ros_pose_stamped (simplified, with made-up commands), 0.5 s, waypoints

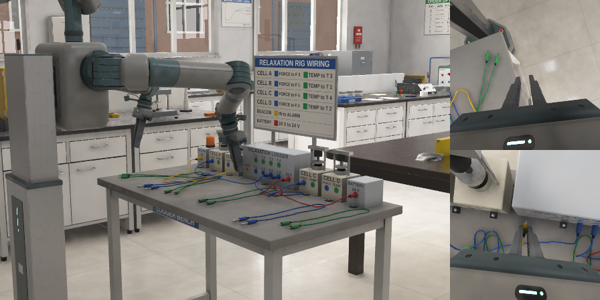R 700 -114 50, 26 1 -97, 2 -100 0, 12. L 466 342 118, -25 4 -97, 16 99 0, 23. Base. Camera -800 -2045 542, 59 79 -17, 80 -60 -1
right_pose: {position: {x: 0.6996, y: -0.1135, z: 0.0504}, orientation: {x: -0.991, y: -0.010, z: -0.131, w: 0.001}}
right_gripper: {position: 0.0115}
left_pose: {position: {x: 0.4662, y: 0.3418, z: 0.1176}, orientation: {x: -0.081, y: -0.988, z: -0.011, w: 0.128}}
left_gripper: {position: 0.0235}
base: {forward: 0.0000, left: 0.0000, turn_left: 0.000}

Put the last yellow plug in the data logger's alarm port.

right_pose: {position: {x: 0.7067, y: -0.1159, z: 0.0503}, orientation: {x: -0.991, y: -0.010, z: -0.130, w: 0.001}}
right_gripper: {position: 0.0005}
left_pose: {position: {x: 0.4664, y: 0.3420, z: 0.1174}, orientation: {x: -0.081, y: -0.988, z: -0.012, w: 0.128}}
base: {forward: 0.0003, left: 0.0000, turn_left: 0.000}
